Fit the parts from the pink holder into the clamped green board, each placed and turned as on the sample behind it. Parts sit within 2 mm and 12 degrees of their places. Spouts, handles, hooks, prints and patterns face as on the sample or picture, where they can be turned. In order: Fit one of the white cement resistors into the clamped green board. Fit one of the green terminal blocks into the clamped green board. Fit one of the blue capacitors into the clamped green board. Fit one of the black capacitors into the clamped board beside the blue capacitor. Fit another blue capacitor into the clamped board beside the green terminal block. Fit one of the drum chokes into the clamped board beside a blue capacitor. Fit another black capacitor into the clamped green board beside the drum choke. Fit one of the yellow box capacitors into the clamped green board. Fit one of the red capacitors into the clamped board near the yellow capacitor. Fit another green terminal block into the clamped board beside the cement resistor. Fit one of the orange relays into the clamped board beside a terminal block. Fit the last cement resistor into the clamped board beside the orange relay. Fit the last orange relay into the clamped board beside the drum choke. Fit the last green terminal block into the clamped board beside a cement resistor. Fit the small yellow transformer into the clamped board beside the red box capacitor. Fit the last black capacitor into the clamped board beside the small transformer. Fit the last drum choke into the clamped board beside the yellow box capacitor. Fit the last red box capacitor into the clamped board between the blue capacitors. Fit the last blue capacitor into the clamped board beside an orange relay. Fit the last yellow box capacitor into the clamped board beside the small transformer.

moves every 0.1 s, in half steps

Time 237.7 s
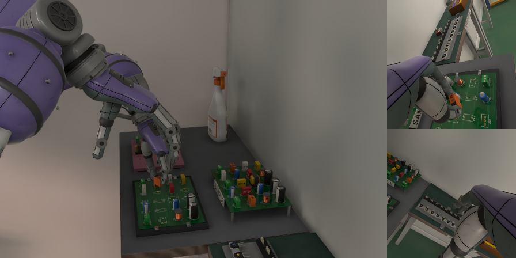C521 R476565394500600500599500517096t515488623i521606624m504606625r487607622e431556328 L477614460500600500433500574009t515470624i515436625m506455563r490458556e423561542

L513506431500568500500
L513510436498564499500
L511516449498550499500
L508524464500536500500
L504534481500520500500e518520478
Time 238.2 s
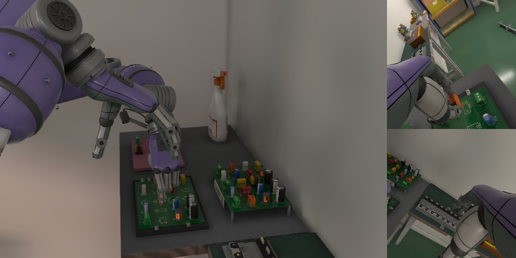C521 R476565394500600500599500517096t515488623i521606624m504606625r487607622e431555329 L480617445500600500477500597009t515470624i515436625m506455563r490458556e435569529

L500538493e506512492
L500536500e501512498
L500528500e502516501
L500516500e502512501
L500506500500502500500e500502500
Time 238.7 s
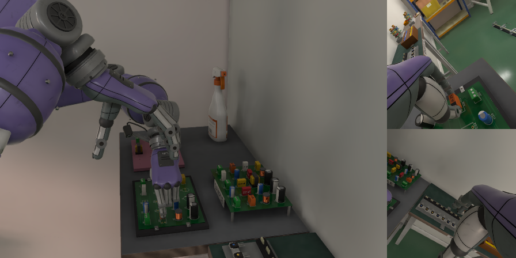C521 R476565394500600500599500517096t515488623i521606624m504606625r487607622e431556329 L480625444500600499480501598009t515470624i515436625m506455563r490458556e436573528

Le500500500
hold
hold
hold
hold
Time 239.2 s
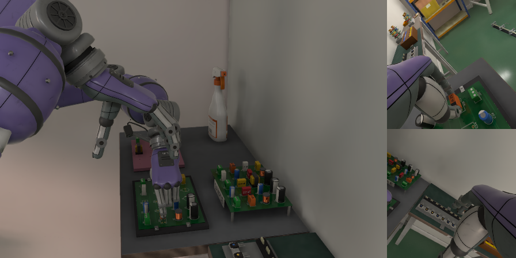C521 R476565394500600500599500517096t515488623i521606624m504606625r487607622e431556329 L480625444500600499481501598009t515470624i515436625m506455563r490458556e436573528

L502504501500498500500
L502508501500496500500
L502510501
L500510500
L500512500
